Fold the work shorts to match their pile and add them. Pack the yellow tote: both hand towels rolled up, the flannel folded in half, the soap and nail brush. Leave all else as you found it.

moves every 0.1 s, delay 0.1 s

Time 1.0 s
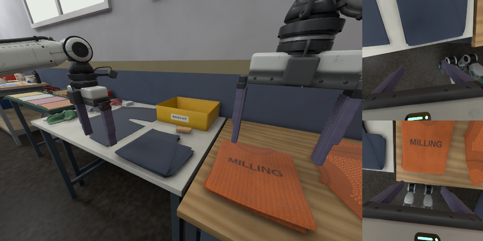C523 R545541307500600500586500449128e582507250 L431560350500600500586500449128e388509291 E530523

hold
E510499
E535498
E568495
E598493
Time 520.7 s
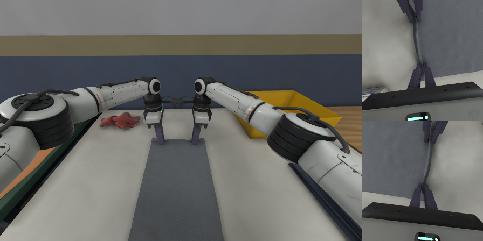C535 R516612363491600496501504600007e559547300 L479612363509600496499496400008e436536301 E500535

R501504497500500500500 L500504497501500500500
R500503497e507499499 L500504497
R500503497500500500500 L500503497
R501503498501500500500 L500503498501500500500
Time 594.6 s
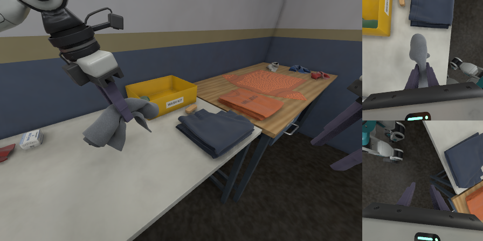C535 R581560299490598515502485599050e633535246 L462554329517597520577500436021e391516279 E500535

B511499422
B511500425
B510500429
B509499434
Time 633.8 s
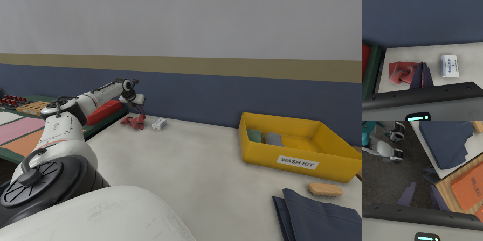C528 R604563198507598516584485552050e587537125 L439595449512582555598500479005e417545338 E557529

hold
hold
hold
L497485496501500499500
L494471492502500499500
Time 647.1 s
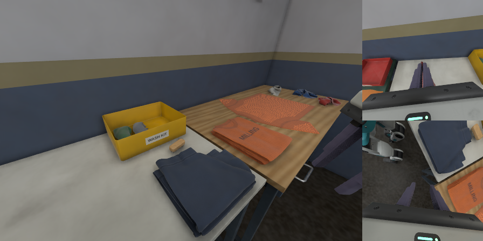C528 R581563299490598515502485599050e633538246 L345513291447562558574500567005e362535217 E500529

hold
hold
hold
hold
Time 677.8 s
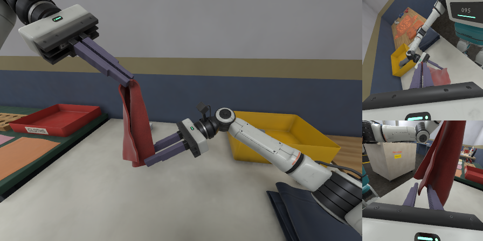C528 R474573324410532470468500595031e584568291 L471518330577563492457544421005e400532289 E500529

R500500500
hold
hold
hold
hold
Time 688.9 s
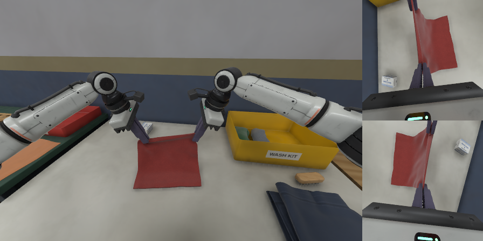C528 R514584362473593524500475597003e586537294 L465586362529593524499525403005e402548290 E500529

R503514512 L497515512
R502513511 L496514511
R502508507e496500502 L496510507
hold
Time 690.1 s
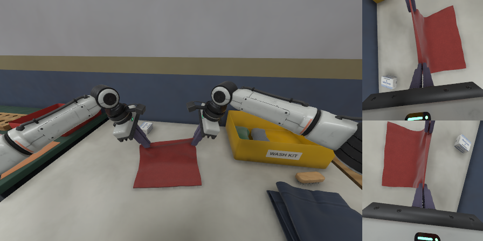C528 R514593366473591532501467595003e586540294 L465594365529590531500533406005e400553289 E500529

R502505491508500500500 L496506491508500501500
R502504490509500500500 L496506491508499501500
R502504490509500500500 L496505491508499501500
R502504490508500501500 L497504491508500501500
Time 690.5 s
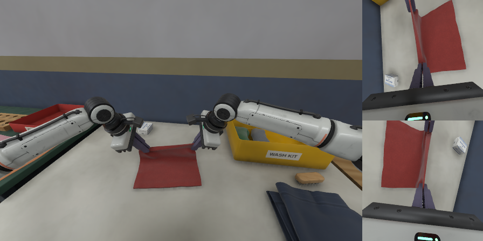C528 R514596363473586543500455590003e593543292 L464597361529586542499544410005e393556284 E500529

R502504490508500501500 L497505490508500501500
R502505489508500500500 L496506490508499501500
R502506489507500499500 L496507490507499501500
R502507489507501499500 L497507491506499502500
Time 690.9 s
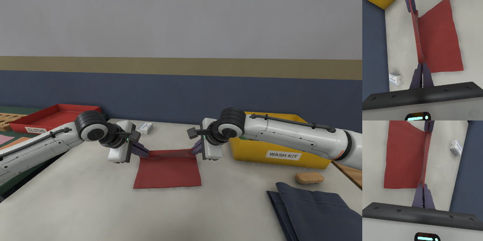C528 R514597358473580553500445584003e599544289 L464598357529580553500555417005e387559278 E500529

R502508489506501499500 L497507491506499502500
R502508489506501499500 L497508490506499502500
R502507489507500500500 L497508490506499502500
R502507489507500500500 L497507491506498502490
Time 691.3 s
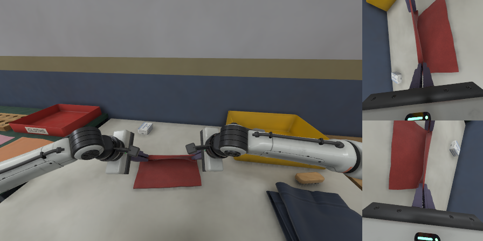C528 R514600354475575561500437578003e601547287 L464601353527575560499563422005e383561273 E500529

R502508489506501499500 L498507490506498502500
R502509489505501499500 L497508490506499502500
R502510488505501499500 L497509491505499501500
R502511489504501499500 L498511491504499501500
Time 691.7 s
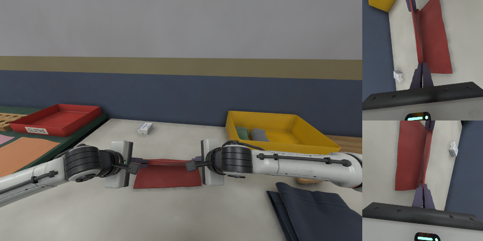C528 R514603349476570568501430572003e603551286 L464604348526569567499570428004e381564270 E500529

R502512489504501500500e501506498 L497511490504498502500
R501511488504500500500e502508497 L497511490505498502500
R502511488504500499500e501511497 L497510491505499502500
R502512489504501499500 L497511491504499502500
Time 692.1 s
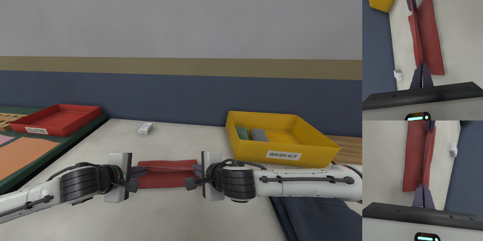C528 R514607344477565572501426567003e603554285 L465608344524565572500574433004e379567266 E500529

R501511490504501499500 L497510491504498501500
R501507492 L497506495
R501504496
R502502499500500500500
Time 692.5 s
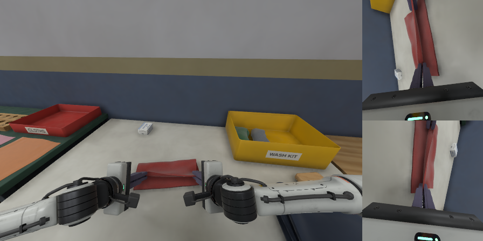C528 R514610341479562575501423564003e603558284 L465610341524562575500577436004e379570263 E500529

hold
hold
R501502499
R501502499500500500514 L497502501500499501514
R502501499500500500505 L497501500500499501504
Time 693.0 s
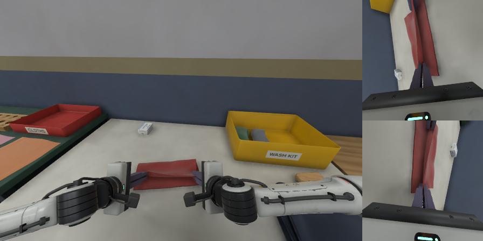C528 R514611341479562576501423563003e603559284 L465611341524562575500577436004e379570263 E500529

R503499499499500500509 L497500499500500501508
R503498500 L497498499
R501498499500500500504 L498498499500499501503
R500499499 L500498499
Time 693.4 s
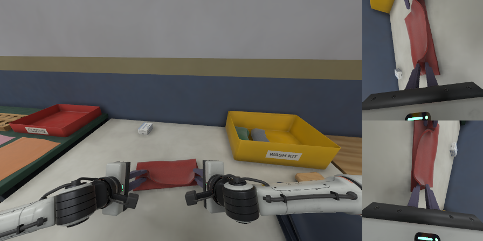C528 R515610341479562575501423564018e604558284 L464610340523562575500577437017e378570263 E500529

R501498499500499500506 L500497499500500500506
R501497499 L500497499
R501497499 L500497498
R501499496 L500498495
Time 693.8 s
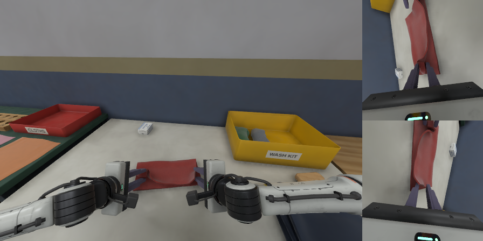C528 R515609341478562575500423564024e604558283 L464609340523562575500577437024e378570263 E500529

R501499493 L499499492
R501499491 L499499490
R501500492500501500504 L499499490500500500504
R500500491 L499500491
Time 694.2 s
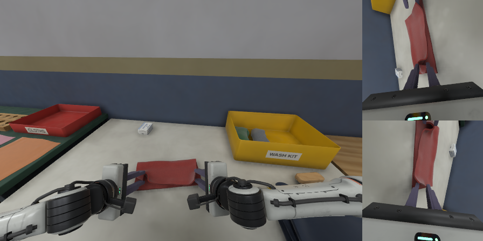C528 R516608338478562575501423564024e605558283 L464608336523562575500577437024e377569262 E500529

R500499491 L500500491
R501499492500500499497 L500499490500500500497
R501499492 L499499490
R500498491499500500500 L499499491498500501500
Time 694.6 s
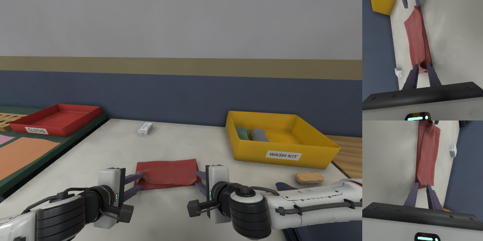C528 R516608334479562576500423564028e605558283 L463608332523562575500577437028e376569260 E500529

R500498491498500500500 L499498491497500501500
R501497492497500500500 L500496490497500500500
R500497491497500500500 L498497490
R500497491497500500500e502494501 L499497491498500500500
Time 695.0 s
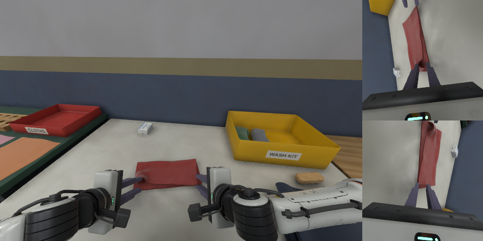C528 R516607330479564574501425566025e605558283 L463607328522564573500575434025e375568260 E500529

R500497493496500500503e500492502 L499497492496500500503e500492503
R501492498492501499500 L499492499491499501500
R501488501487501498505 L499488505486498502505
R501485503484502497500 L499486508484498502500
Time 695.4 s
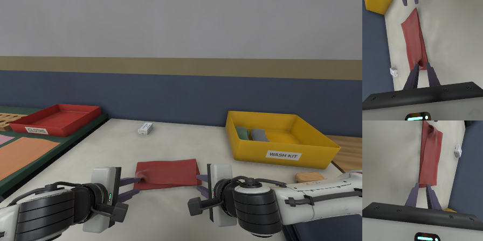C528 R517604328480571567501431573025e605554284 L462604326521571567500568427025e375565261 E500529

R501485503483502497500 L499485508484499503500
R500484503483502498500 L499484507483499503500
R500485504484502498506 L500485508483498502506
R501488509484501497500 L500488512484498502500
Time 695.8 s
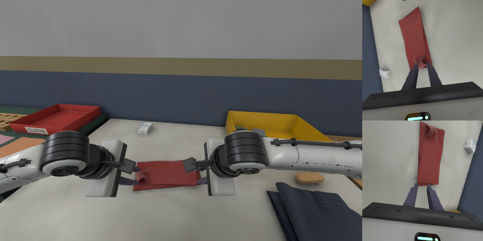C528 R517597329485586548501452588036e602545286 L462597329516587547499548412036e381559272 E500529

R500492515484500498503 L500491517485499502503
R500493519485501498500 L500493519485500502500
R500493520485501498503 L500493519485499502503
R500492519485501498500 L500492519485499503500
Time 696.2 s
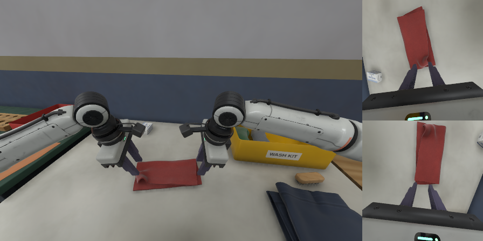C528 R517593336488596526501474597042e595541290 L462593336513596525499526403042e391554282 E500529

R500493517486501498500 L500492518487499503500
R500495511492500499500 L500495511492500501500
hold
hold
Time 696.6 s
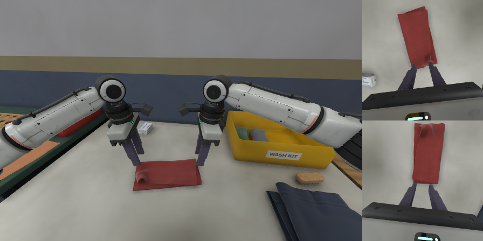C528 R517591342490599509500491600042e585538294 L462591342510599509499509400042e401550290 E500529

hold
R500503502501493499500 L494496494
R499505502501485499504e498499501 L487492487501499500505
R498506502501482499500 L484489484e480489488
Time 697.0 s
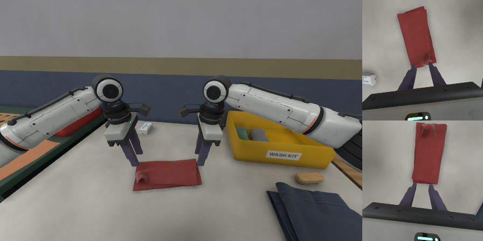C528 R517591342490599510493490599042e585539295 L460589340510599510499510401042e400550289 E500529

R499505502501482499500 L484490484e481485488
R499507502501481499500 L485490485e483491488
R499506503501481499500 L485490484500500500500e484494488
R499506502501482499500 L484489484
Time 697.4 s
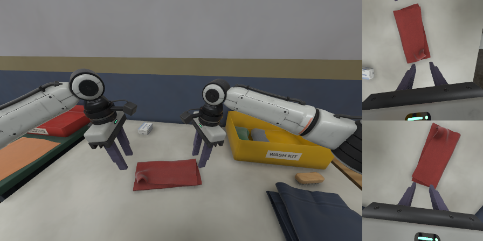C528 R516594343489599508465489593046e584539295 L453585334510599511500511401047e392545284 E500529

R499505502501482499500 L484489485
R498505502501482499500 L485489485500500500500e485493486
R499506502500482499503e498499500 L485490485e484488484
R499506502501482499500e497500501 L485490484
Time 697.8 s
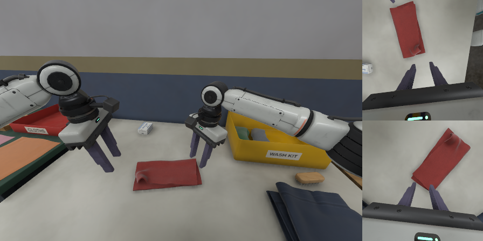C528 R516596344488599506441489580046e583541295 L447580327510599512500512401047e385543278 E500529

R499506503501482499500 L485490484500500500500
R499506503501482499496 L485489485
R499506502501482499500 L484490484
R499505502501482499500 L485490485501500500500
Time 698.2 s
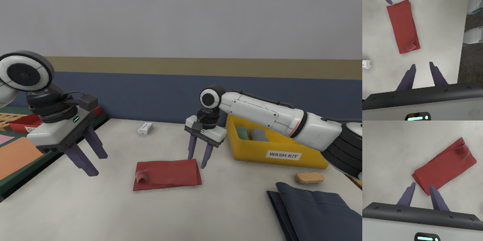C528 R515599345489599503421489560049e581541296 L440576320510599513500513401047e379540271 E500529

R499505502501482499506 L485489485501500501504
R499506502501481499500 L484489484
R500506502501482499500 L485490484
R499506502501482499500 L485490485
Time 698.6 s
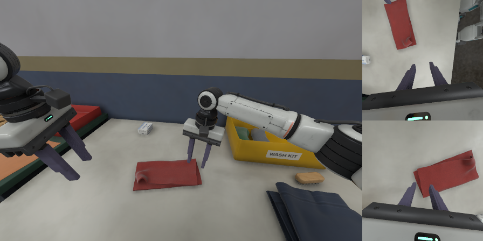C528 R515601346489599502407490536045e579543297 L433571313510599514500514401048e374539265 E500529

R499505502501482499500 L485489485500500500500
R499505503501482499500 L485490484
R499506503501482499505 L484490484500500500500
R499506502501482499500 L484490485
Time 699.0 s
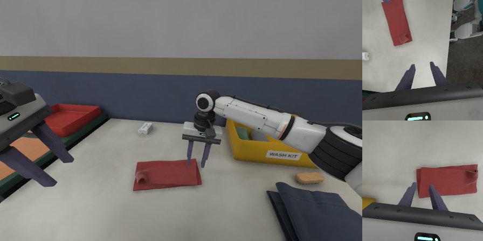C528 R515604347491600500401491509045e577544297 L426566307510598515500515401051e370538257 E500529

R500506502501483499500 L486490486500500500500
R500508502500489500500 L492494491
R500511500500496500505e500503500 L497498497
R500512500500500500505e502503499
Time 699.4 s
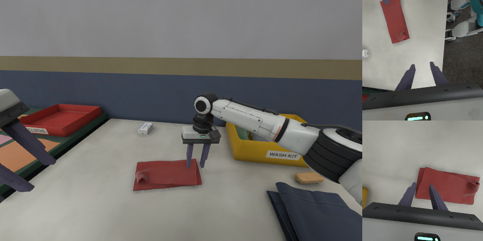C528 R514607348492600499401491488045e575546298 L422563302510598515500515401051e367538251 E500529

R500511500500501501505e503504499 L500500500500500500500
R500511500500500501497
R500511500500500501500
R500511500
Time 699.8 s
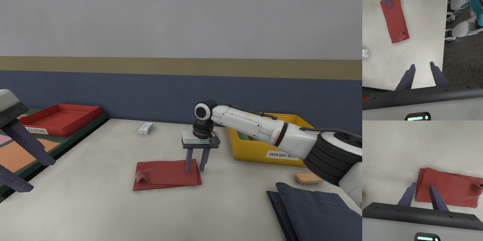C528 R514612348491600499401491488047e576547297 L421563302510598515500515401051e367538251 E500529

R500510500
R500506500
hold
hold
R499503500500500500492
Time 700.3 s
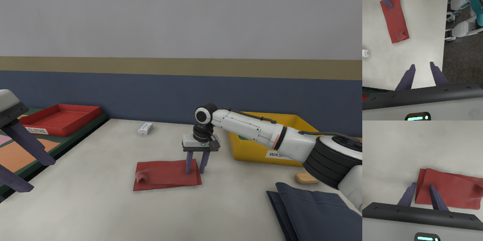C528 R514615348490599499401490489047e576549297 L421563302510598515500515401051e367538251 E500529

R498503500500500500490
R497503499500500500490
R496503499
R496503499
R498503499499500499490
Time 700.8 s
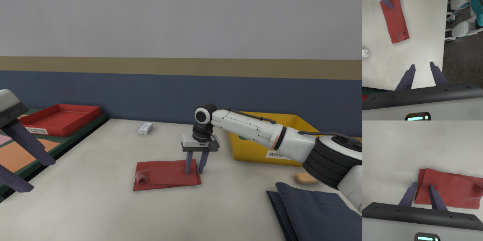C528 R513615348489599499401489488037e576550297 L421563302510598515500515401051e367538251 E500529

R497503499499500499490
R498504499500500498490
hold
R499504499500500498491
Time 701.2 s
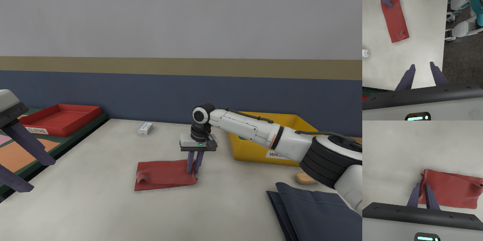C528 R512615348490599499401490488018e574549298 L421563302510598515500515401051e367538251 E500529

hold
R499504500499500499493
R499505500
R500506500500501498500
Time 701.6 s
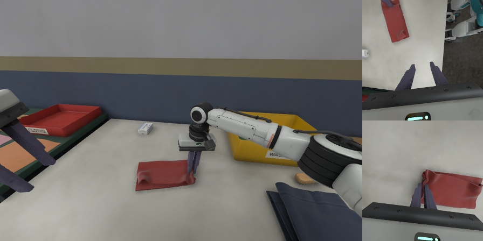C528 R511614348491600499401491488008e573549298 L421563302510598515500515401051e367538251 E500529

R499506500
R499506500
R499505500500499498500
R499504500
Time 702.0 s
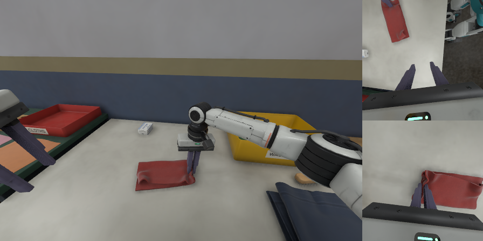C528 R511614348492600499401492489008e572549298 L421563302510598515500515401051e367538251 E500529

R499503500501500498500
R500501500
R497494500500500499500
R495487499
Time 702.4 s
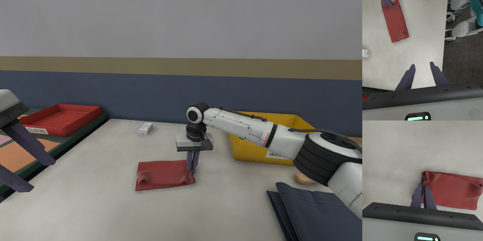C528 R511614347495600500401495489008e571548298 L421563302510598515500515401051e367538251 E500529

R493482499
R493481499
R494480499
R494482499
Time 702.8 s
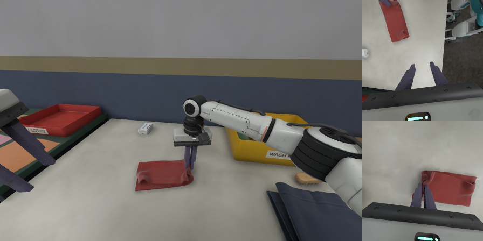C528 R508607347495600499401495489007e568545299 L421563302510598515500515401051e367538251 E500529

R496489500
hold
R500500500
hold
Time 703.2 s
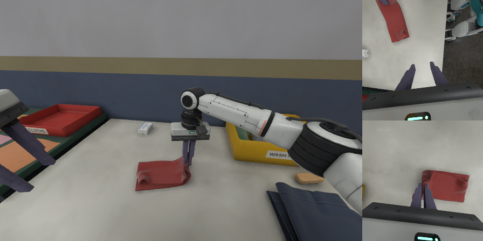C528 R506602347495600499401495489007e567542299 L421563302510598515500515401051e367538251 E500529

R499499500
R495492500500501500500
R489484499500502500500
R487481498500503500500e488487500
R486480498500503500500e486486500
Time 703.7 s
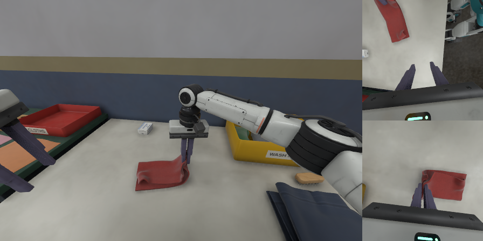C528 R504599347495600499401495490007e564541299 L421563302510598515500515401051e367538251 E500529

R486481498500503500500e486487499
R486481498500503500500
R487481498500502500500
R487480499500502500500
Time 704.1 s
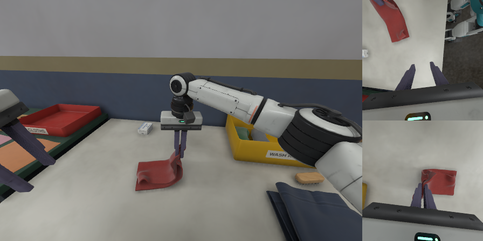C528 R498590346495600499400495495007e558535299 L421563302510598515500515401051e367538251 E500529

R486480498500503500500
R486481498500504500500
R488480499501505501500
R490478499501507501500
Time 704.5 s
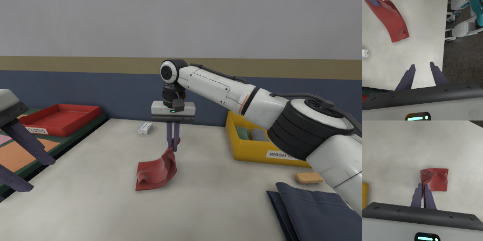C528 R492581345495600499400495499007e551530297 L421563302510598515500515401051e367538251 E500529

R491477499500508502500
R491477499500508502500
R491477499500508501500
R491477499500508501500
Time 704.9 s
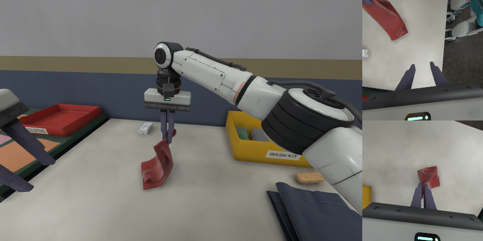C528 R488571345493600501401493510007e546525296 L421563302510598515500515401051e367538251 E500529

R491478499501508501500
R491478499501508501500
R491477499500508502500
R493477499500508502500
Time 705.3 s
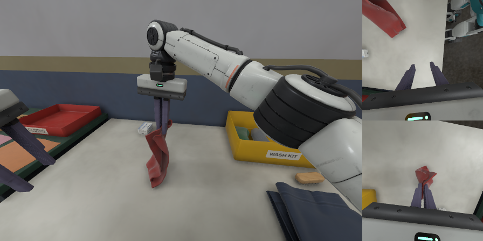C528 R484562344492600502403491521007e540520293 L421563302510598515500515401051e367538251 E500529

R502480503502511503500
R512482506503515505500e527491505
R519483508503516506500
R519483507503516506500
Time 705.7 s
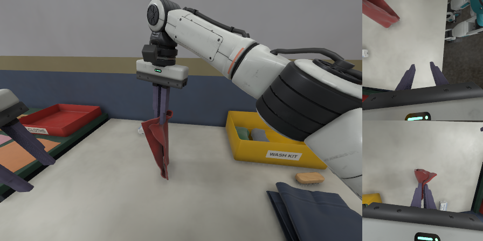C528 R485553345487599506408486537007e542515291 L421563302510598515500515401051e367538251 E500529

R518483506503516506500
R519483507503516506500
R519483507503516506500
R517484506503515505500
